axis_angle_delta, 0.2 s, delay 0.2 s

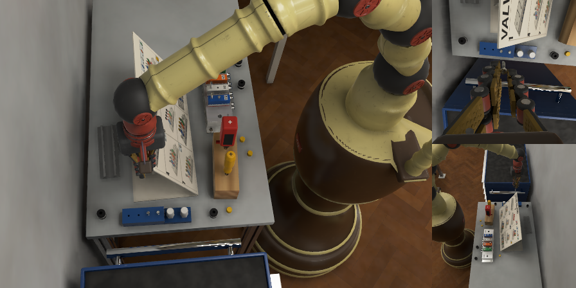R 668 172 314, 1 0 -100, -99 -13 -1, 8. Base. Camera 616 617 1280, -11 -45 -89, -99 10 7

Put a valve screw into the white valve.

position: -7.1 -6.2 2.4; rotation: -0.01 0.03 1.00 17.2; gripper: 0.7
